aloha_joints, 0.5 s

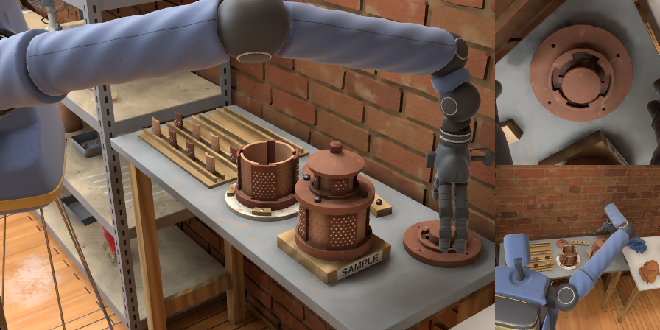R joints 110 32 -133 64 -69 29 -131, 959 -441 65, -1 0 -100, -30 -95 0, 152, tips 0 -103 170, 15 101 172, -15 101 171. Torso joints 605. Base. Camera 332 -1576 826, 16 88 -45, 98 -20 -3
[1.928, 0.562, -2.316, 1.123, -1.198, 0.503, -2.295, 1.00, 0.000, -0.103, 0.170, 0.015, 0.101, 0.172, -0.015, 0.101, 0.171, 0.605, 0.000, 0.000, 0.000]

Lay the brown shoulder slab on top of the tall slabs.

[1.900, 0.576, -2.279, 1.124, -1.202, 0.467, -2.299, 1.00, 0.000, -0.103, 0.170, 0.015, 0.101, 0.172, -0.015, 0.101, 0.171, 0.606, 0.000, 0.000, 0.000]
